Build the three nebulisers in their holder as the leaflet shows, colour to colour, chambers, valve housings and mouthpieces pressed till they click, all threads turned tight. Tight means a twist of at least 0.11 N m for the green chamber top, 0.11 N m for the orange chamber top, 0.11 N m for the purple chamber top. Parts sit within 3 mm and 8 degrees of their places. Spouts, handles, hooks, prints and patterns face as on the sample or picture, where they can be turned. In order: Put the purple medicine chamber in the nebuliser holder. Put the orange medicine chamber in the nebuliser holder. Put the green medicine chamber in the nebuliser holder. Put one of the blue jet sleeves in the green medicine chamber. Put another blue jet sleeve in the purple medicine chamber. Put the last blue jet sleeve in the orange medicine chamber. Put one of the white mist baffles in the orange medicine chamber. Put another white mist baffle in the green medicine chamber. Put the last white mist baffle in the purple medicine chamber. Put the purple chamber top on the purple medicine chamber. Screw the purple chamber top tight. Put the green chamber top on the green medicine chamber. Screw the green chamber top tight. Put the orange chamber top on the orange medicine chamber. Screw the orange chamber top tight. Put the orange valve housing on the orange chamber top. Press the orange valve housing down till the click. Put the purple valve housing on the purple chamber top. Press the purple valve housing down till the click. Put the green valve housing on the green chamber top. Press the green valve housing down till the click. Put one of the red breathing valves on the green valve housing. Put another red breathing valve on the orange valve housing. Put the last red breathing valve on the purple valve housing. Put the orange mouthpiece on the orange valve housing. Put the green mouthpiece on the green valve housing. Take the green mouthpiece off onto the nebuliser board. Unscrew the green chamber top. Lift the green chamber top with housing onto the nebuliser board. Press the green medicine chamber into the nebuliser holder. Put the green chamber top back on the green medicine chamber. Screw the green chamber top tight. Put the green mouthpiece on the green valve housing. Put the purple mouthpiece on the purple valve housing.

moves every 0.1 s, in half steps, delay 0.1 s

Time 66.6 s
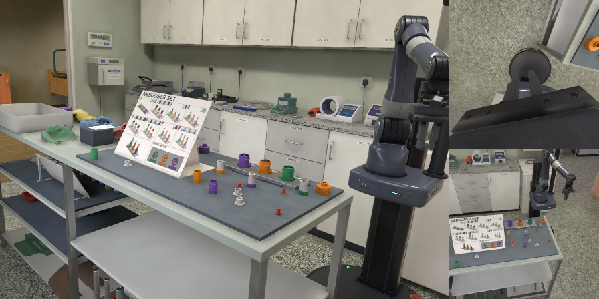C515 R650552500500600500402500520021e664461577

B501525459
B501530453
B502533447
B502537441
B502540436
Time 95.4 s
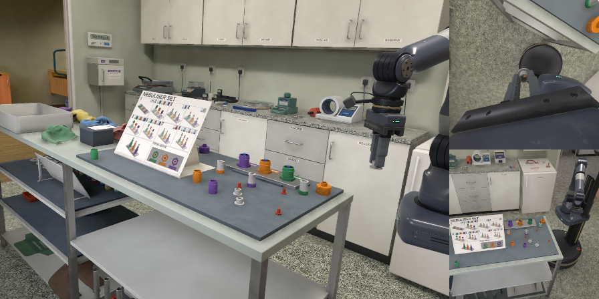C515 R596554454500600500497500600019e663461492

B501461566
B501459570
B501457573
B501455577
B502454579
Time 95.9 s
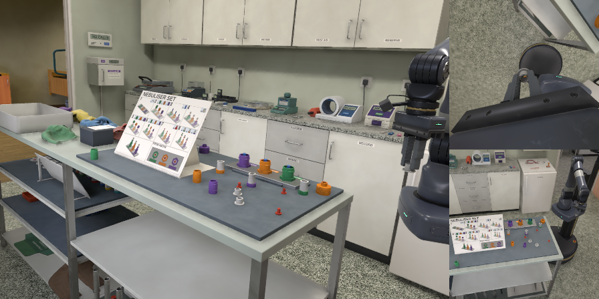C515 R616554452500600500472500596019e672461506

B502452582
B502451583
B502450585
B502450584
B502451584
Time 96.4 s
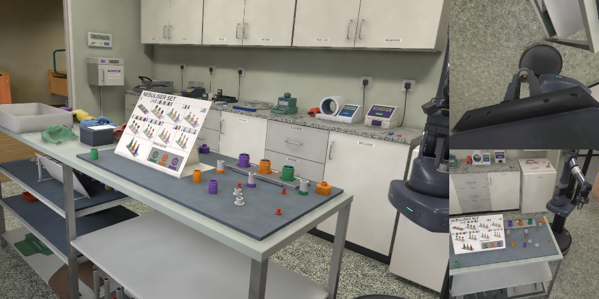C515 R640554458500600500444500583019e677461525

B502452583
B501452582
B501452581
B501454579
B502457574
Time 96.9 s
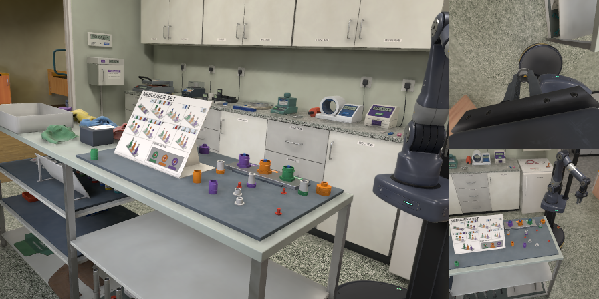C515 R660554468500600500423500564019e676461546

B502458572
B501460567
B500462564
B500466558
B500469554
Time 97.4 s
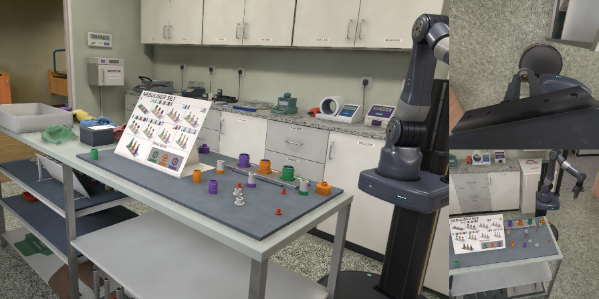C515 R677554485500600500408500539019e670461562

B500473546
B500476541
B500480535
B500484528
B500487521
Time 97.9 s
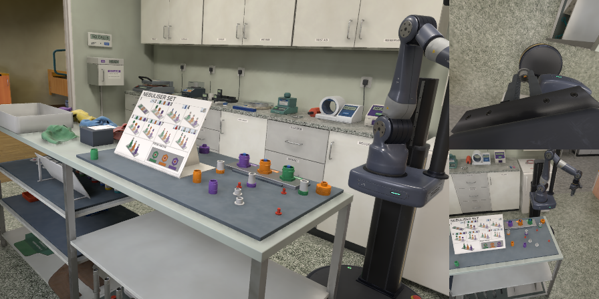C515 R684554497501600500402501522019e664461572

B500491515
B500495508
B500496502
B500489500
B500476500
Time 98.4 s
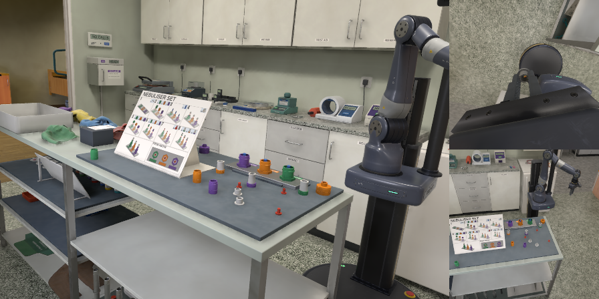C515 R685554501501600500402501517019e662461574

B500463500
B501453500
B501445501
B501439501
B500436501
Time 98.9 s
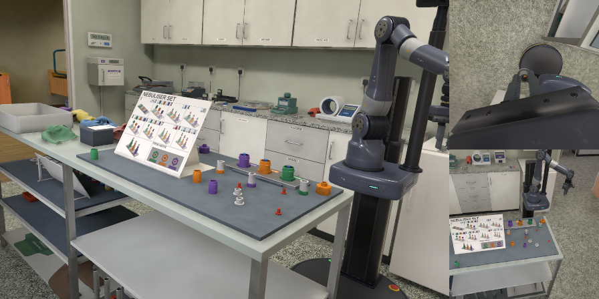C515 R669554514501600500402500517019e646461588

B500438501
B500439501
B501444500
B501453500
B500463500
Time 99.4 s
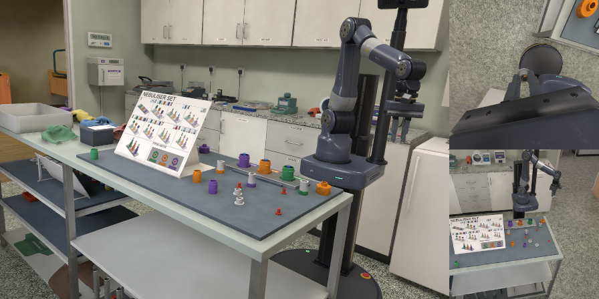C515 R647554534501600500401501517019e621461609

B500474501
B500486500
hold
hold
hold
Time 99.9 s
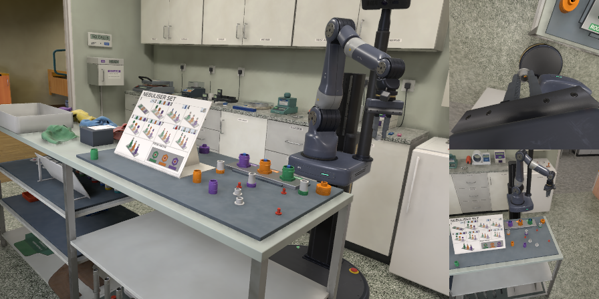C515 R635554544501600500401501517019e612461617

hold
R496498502
R486488504
R470480506500502500500
R442488512500506500500
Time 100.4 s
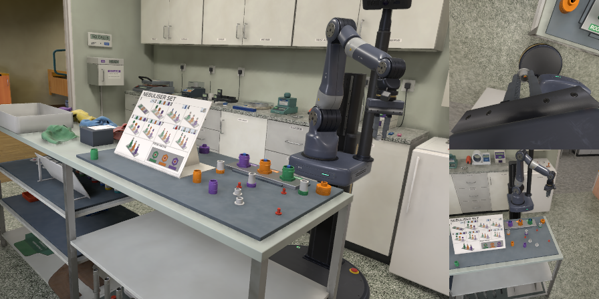C515 R635553543500600500401500517019e612461618

R414502517500512500500
R398514519500518500500
R394520519500520502500
R392524521500522502500
R392526521500522502500
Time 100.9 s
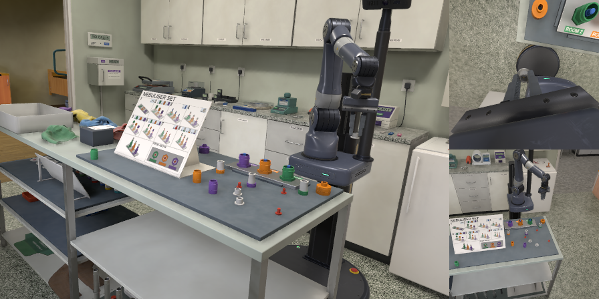C515 R612554547501600500404501529019e610461624

R394528521500522502500
R392530519500524502500
R394530519500524502500
R394530519500522502500
R394532519500522502500
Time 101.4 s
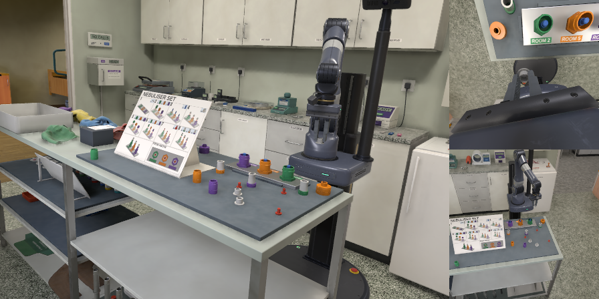C515 R584562552501600500413501549019e608461621

R394532519500522502500
R394534521500522502500
R394534521500522502500
R398536519500520502500
R408536517502514502500
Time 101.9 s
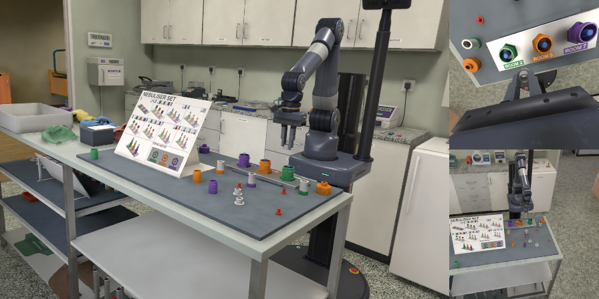C515 R556570557501600499425501566019e598462611

R434532510500508502500
R462526506
R484516504
R496506500500500500500
hold
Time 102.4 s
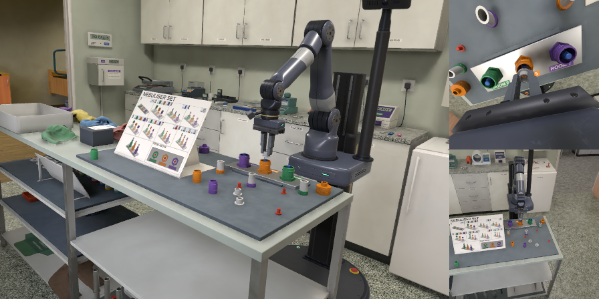C515 R540578559500600499429501571019e587466604

hold
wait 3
R502500500
hold
hold
hold
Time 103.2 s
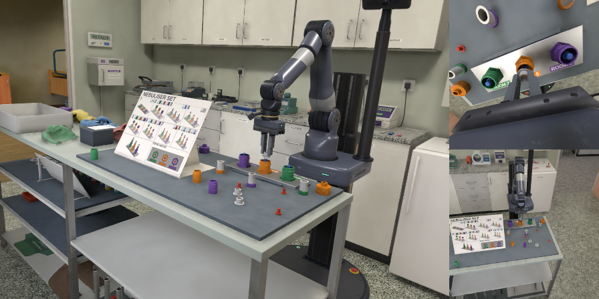C515 R541578559500600499430501571019e587466604

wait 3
R498506502
R496514502
R498518502
R500518502
R500518502
R500516502
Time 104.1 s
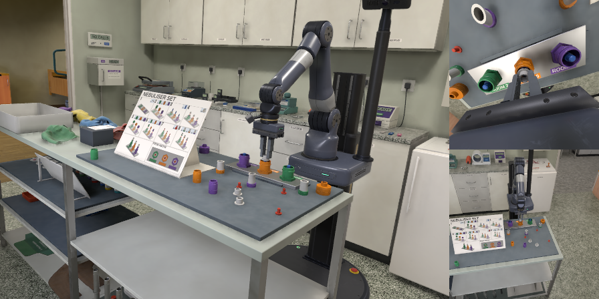C515 R540581559500600499430501571019e585467602

R500508502
hold
hold
R500498500500500500510
R500498500500500500509
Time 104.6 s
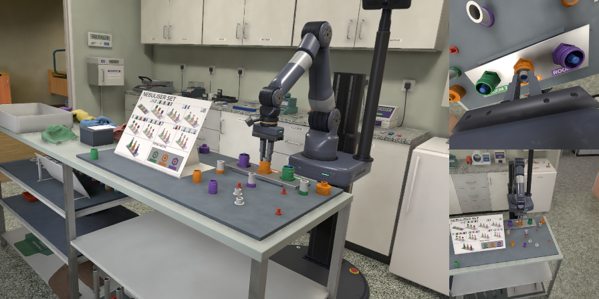C515 R540584559500600499430501571019e584467601

R500500502
R500500502
hold
hold
R500484500
R498468496500500500508
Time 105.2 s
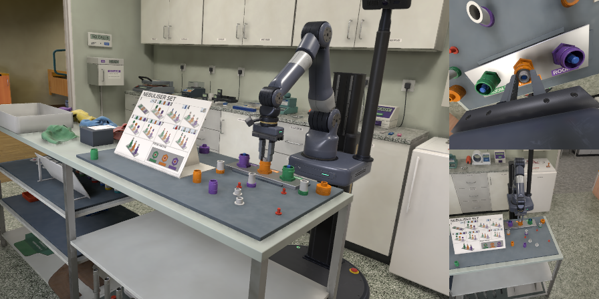C515 R540584559500600500430501571028e584467601

R492466478
R482472454
R472482428500498500500
R465492414
R463498406500498500500
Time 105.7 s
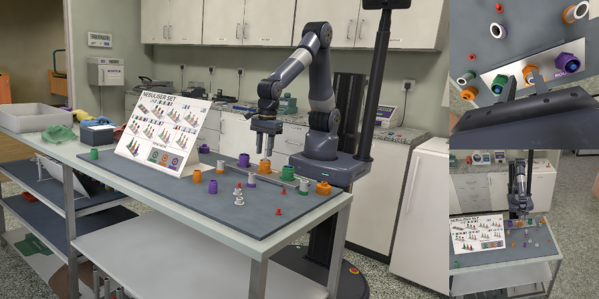C515 R537577552500600500429501571036e584468599

R461500404500498500500
R463502406500496500500
R463502408
R463504406498496500500
R463506406
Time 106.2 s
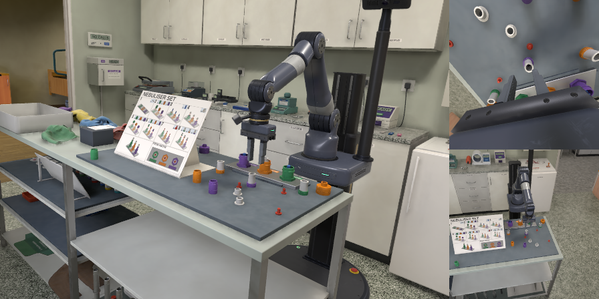C515 R528577526501600501428500569036e574480582

R463508406498498502500
R463508408498498502500
R465510412
R470514422498498500500
R478518446
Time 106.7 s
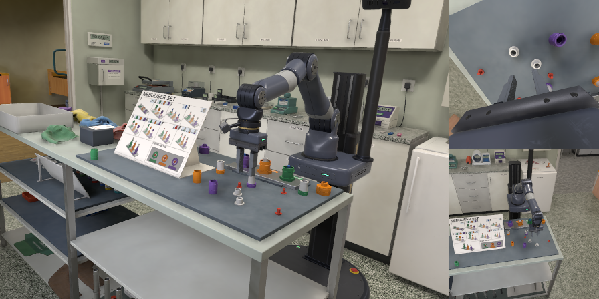C515 R517579498501600500426500567036e565500564

R486518470
R494510488
hold
hold
hold
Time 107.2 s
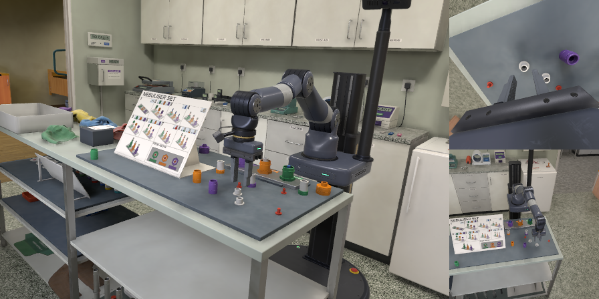C515 R514583490501600500426501567036e562512558

hold
hold
hold
R500498504
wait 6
R502512502
R502526502
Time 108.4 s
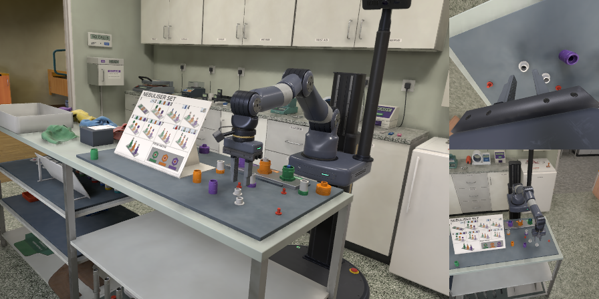C515 R514583490501600499426501567036e562512559

R502536502
R502540502
R502540502
R502536502
R500524502
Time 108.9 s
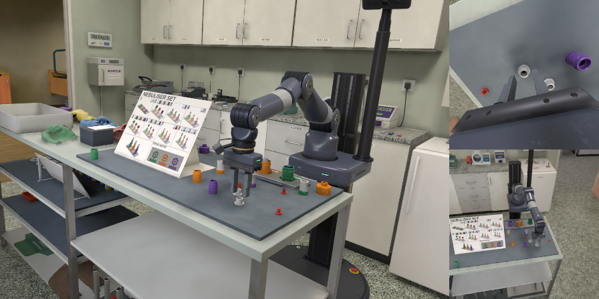C515 R514593490501600500426501567036e561514557

R500514502
R500506502
hold
hold
R500498502500498500474
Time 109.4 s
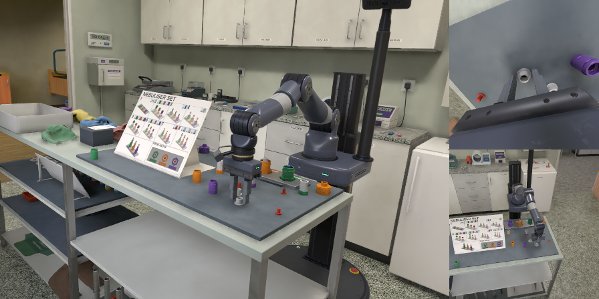C515 R514597490501600500426501567036e561516557

hold
R500498502500500500500
hold
hold
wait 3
R502480504
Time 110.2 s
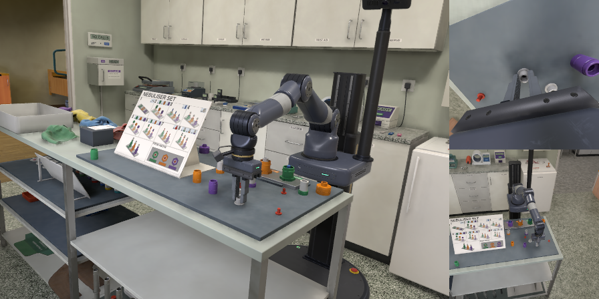C515 R514597490501600500425501566019e561516557

R504462508
R520454526
R540458548500498500500
R558460566500494500500
R568464580502494500500
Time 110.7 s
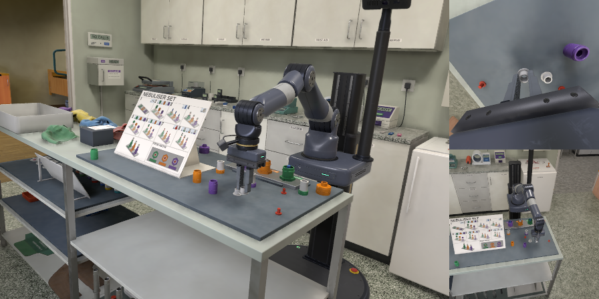C515 R518589495500600499425501566019e564505561

R571468584502494500500
R573470586500492498500
R571472586500492498500
R573474586502492498500
R573476586502492500500
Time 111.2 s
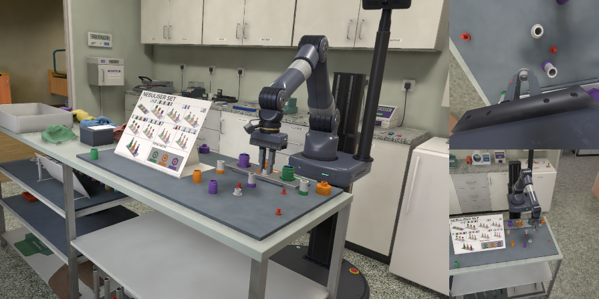C515 R537580517500600499420501561019e578480578

R573478586502492500500
R571484584
R564492576500496498500
R544504554
R526514532
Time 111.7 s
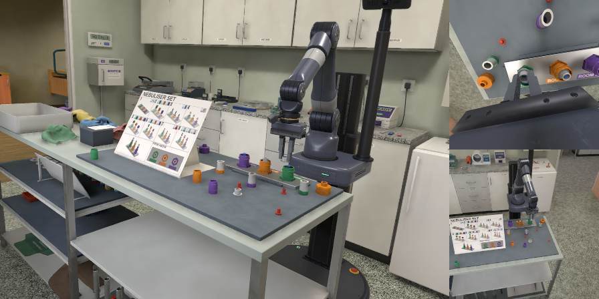C515 R556576539500600500417500556019e591467596

R510512514
hold
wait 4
R500500500
hold
R500500500
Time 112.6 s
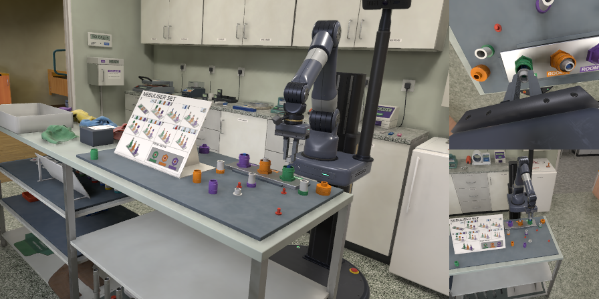C515 R559578543501600500417501556019e593466598

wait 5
R500506502
R500514502
R500518502
R500518502
R500518502
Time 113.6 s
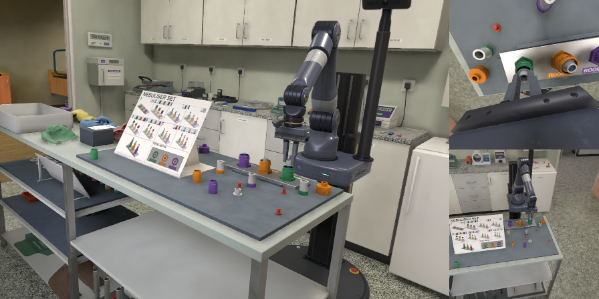C515 R559581543501600500417501556019e592467597

R500516500
hold
R500502502
hold
hold
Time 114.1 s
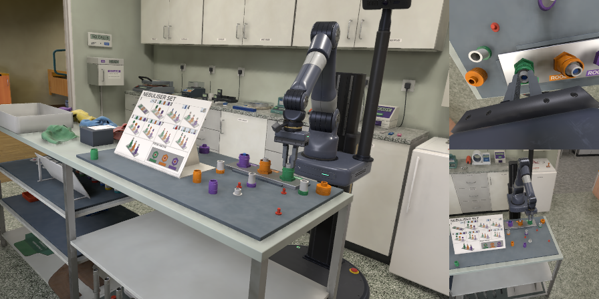C515 R559584542501600500417501556019e591468595

R500500502500500500510
R500500502500500500509
hold
hold
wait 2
R500480500
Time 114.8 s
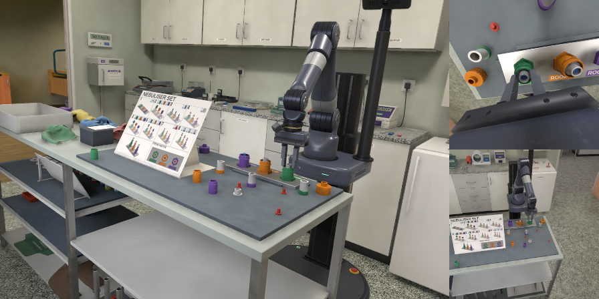C515 R559584543501600500417501556028e591468595

R494464496500500500508
R474462482
R452472466
R430484450
R416494441
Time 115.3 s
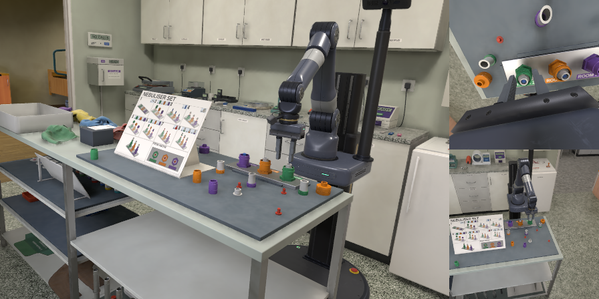C515 R552577537501600500417501556036e590468595

R412502439
R412504437
R412508437
R412510437
R418512440
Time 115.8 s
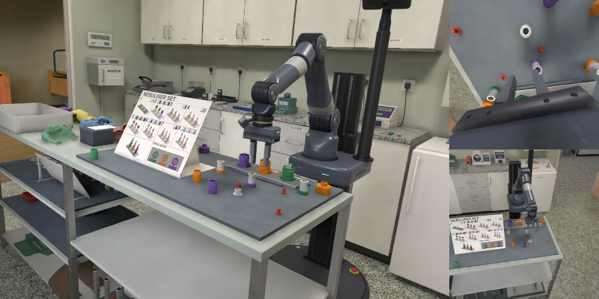C515 R528578519501600500417501556036e575480581

R426516446498502502500
R446522462
R470522480
R488512494
hold
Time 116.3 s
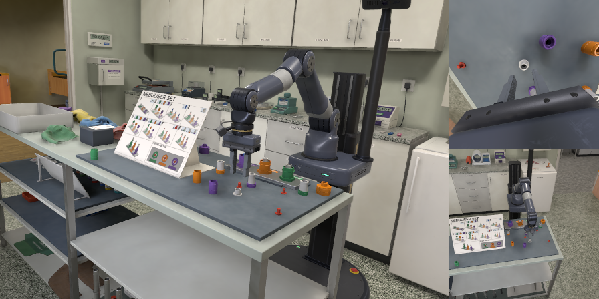C515 R513583509501600500417501556036e564495570

R500500502
hold
hold
hold
R502498502
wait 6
R502512502
R502526502
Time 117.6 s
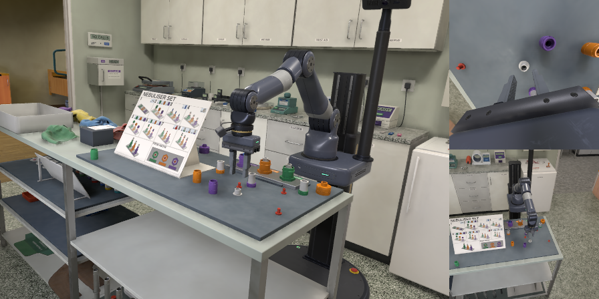C515 R513583508500600499417501556036e563495570

R502538502
R500540502
R500538502
R500534502
R502524502
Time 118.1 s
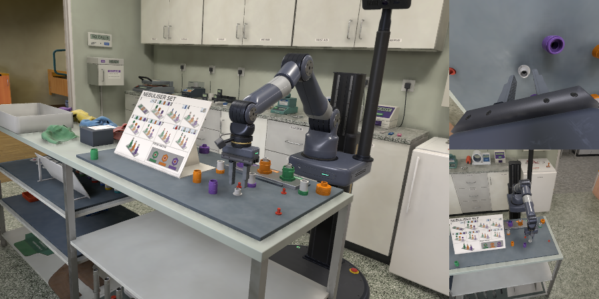C515 R513593508500600500417501556036e562499568

R502514502
R500506502
R500502502
hold
R502498502500500500474
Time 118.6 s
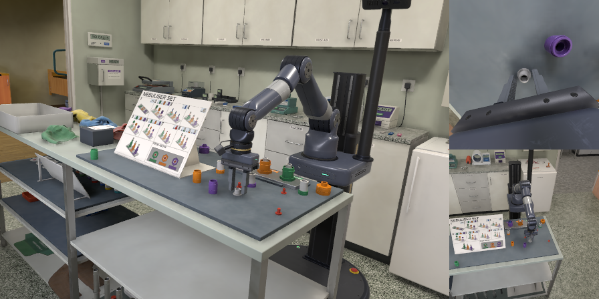C515 R513597508500600500417501556036e561501567

hold
hold
hold
hold
hold
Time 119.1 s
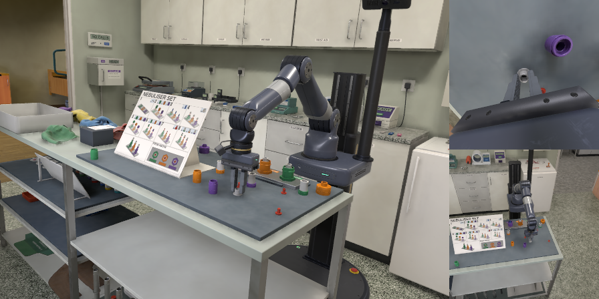C515 R514597508500600500417500556019e561501567

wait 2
R500478502
R500458508
R504444530500504500500
R508440558500508500500
R511446584500516500500
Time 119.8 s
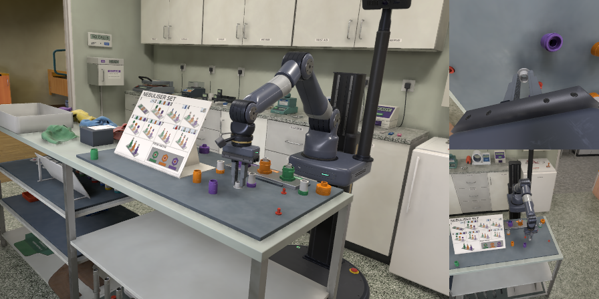C515 R514590511500600500418500557019e563496570

R513460598502520500500
R515470606502524500500
R515474608500524500500
R515478612500524500500
R515480612500524500500
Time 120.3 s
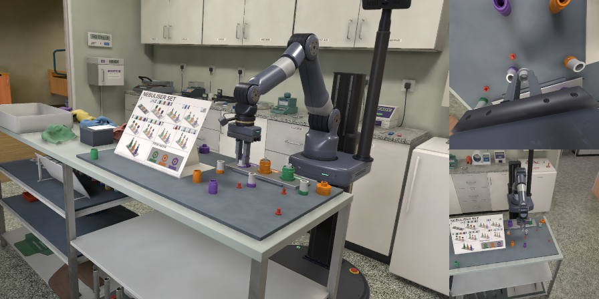C515 R517580536500600499430500571019e570479587

R515482608502524498500
R515484608502524498500
R515490606500520500500
R515498596500514500500
R510510568502508500500
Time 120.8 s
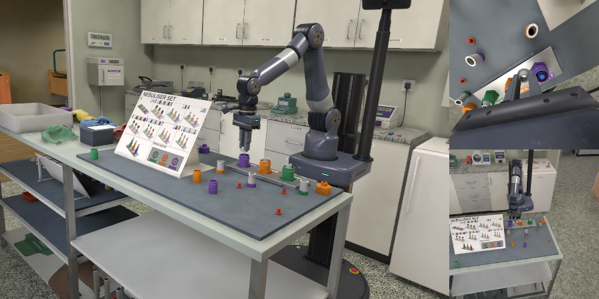C515 R521576566500600499447501585019e578469605

R504518540502504500500
R500512516
hold
hold
hold
R500500500
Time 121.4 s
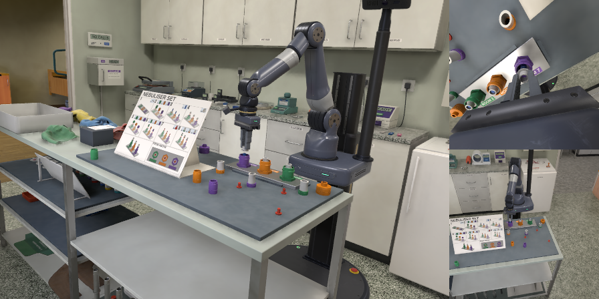C515 R522578576500600500451500587019e579467608

hold
R500502498
hold
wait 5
R500506502
R500514502
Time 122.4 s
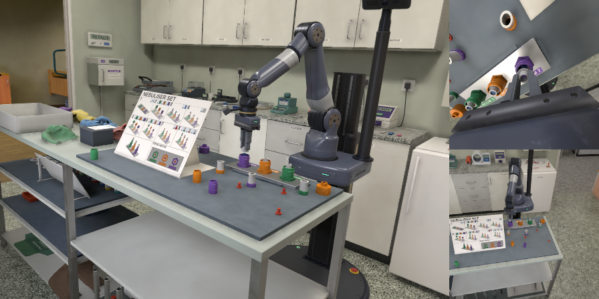C515 R522579576500600500451500587019e579467608

R500518500
R500518500
R500518500
R500516502
hold
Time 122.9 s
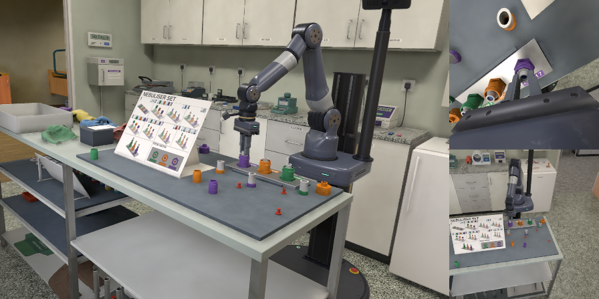C515 R521584576500600500451500587019e576469607

hold
hold
hold
R502500500500500500510
R502500500500500500509
hold
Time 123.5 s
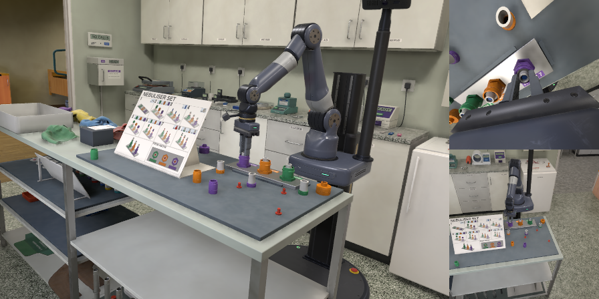C515 R522584576500600500451500587027e576469606

hold
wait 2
R500484502
R496468506500500500536
R484462522
R470466540
